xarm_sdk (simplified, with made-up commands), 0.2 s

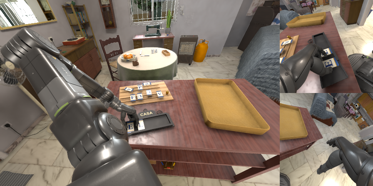R 461 -100 1187, 0 0 -100, 100 0 0, 96, tips 15 -12 123, 21 106 124, 4 106 125, -13 107 122, -28 104 102. L 156 408 831, -12 -44 -89, -95 31 -2, 28, tips 15 -17 124, 15 -77 126, 6 -43 72, -10 -40 62, -22 -41 56. Base. Head 62 38. Camera 76 78 1339, 32 70 -64, 88 -47 -8
right.set_servo_cartesian([461.0, -100.2, 1187.0, -179.8, 0.2, 90.0])
right.set_gripper_position(850)
right.move_thumb(14.9, -12.0, 123.1)
right.move_index(21.1, 105.6, 124.2)
right.move_middle(3.9, 106.3, 125.3)
right.move_ring(-12.5, 106.7, 121.6)
right.move_little(-28.1, 104.4, 102.2)
left.set_servo_cartesian([155.9, 408.4, 830.8, -178.4, -26.8, -108.9])
left.set_gripper_position(245)
left.move_thumb(14.8, -17.2, 124.5)
left.move_index(15.2, -76.5, 125.6)
left.move_middle(6.3, -43.3, 71.5)
left.move_ring(-9.7, -40.1, 62.4)
left.move_little(-22.0, -40.6, 56.1)
base.move(0.0, 0.0, 0.0)
head.move(61.8, 37.5)

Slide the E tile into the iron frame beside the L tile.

right.set_servo_cartesian([461.3, -100.1, 1186.7, -179.7, 0.1, 90.0])
left.set_servo_cartesian([170.4, 403.5, 829.8, -178.3, -26.4, -108.3])
left.set_gripper_position(249)
left.move_thumb(14.7, -17.7, 124.5)
left.move_index(15.2, -76.0, 125.6)
left.move_middle(6.3, -43.0, 71.5)
left.move_ring(-9.7, -40.2, 63.2)
left.move_little(-21.9, -40.6, 56.4)
base.move(0.1, 0.0, 0.0)
head.move(61.6, 37.5)
